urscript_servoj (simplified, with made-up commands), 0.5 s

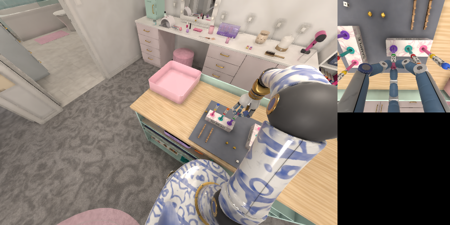R joints -25 24 -24 98 10 59 -61, 520 53 179, 2 -1 -100, 51 86 1, 11, tips 0 -13 146, 11 6 146, -12 7 146. Torso joints 504. Base. Camera -1 190 716, 47 31 -83, 55 -83 0
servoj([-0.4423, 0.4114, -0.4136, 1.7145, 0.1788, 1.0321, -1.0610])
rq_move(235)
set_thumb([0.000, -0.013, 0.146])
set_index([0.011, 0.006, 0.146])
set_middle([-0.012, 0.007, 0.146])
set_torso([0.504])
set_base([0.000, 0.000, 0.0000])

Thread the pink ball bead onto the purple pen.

rq_move(224)
set_thumb([0.000, -0.017, 0.146])
set_index([0.014, 0.008, 0.146])
set_middle([-0.016, 0.009, 0.146])
set_base([0.000, 0.000, -0.0002])
